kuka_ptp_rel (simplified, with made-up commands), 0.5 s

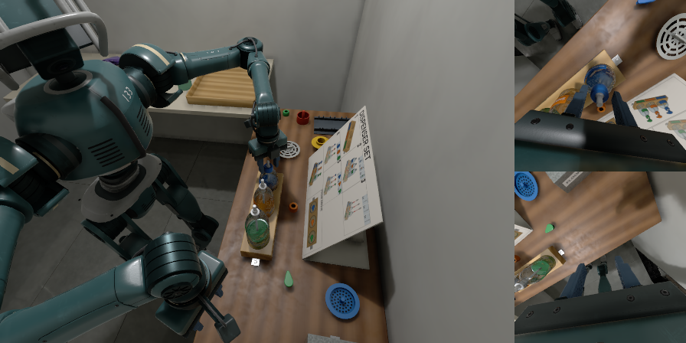R joints 91 45 -78 91 -88 103 50, 500 -238 1104, 0 1 -100, -8 -100 -1, 52. L joints 86 54 -94 113 -95 85 22, 417 224 980, 0 0 -100, 60 80 0, 44. Torso joints 459. Base. Camera 661 -300 1624, -31 57 -76, 90 43 -5

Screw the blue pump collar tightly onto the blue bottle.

R: PTP_REL {A1 -0.12, A2 0.03, A3 -0.05, A4 0.06, A5 -0.08, A6 -0.14, A7 0.00}
L: PTP_REL {A1 -0.47, A2 0.10, A3 0.32, A4 -0.05, A5 -0.14, A6 -0.03, A7 27.84}
L: GRIP(26.2)
SET_torso({t1 1.2})
